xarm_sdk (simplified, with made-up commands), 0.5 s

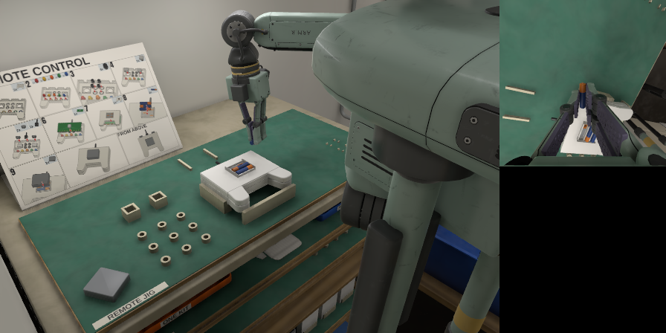R 637 -30 104, -13 -7 -99, -88 -44 15, 10. Base. Camera -83 432 551, 72 -44 -53, -53 -85 -1
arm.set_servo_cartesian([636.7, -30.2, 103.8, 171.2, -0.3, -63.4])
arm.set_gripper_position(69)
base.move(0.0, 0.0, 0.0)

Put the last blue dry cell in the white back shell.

arm.set_servo_cartesian([591.3, 51.7, 106.7, 168.5, -0.2, -80.6])
arm.set_gripper_position(56)
base.move(0.1, 0.0, 0.0)
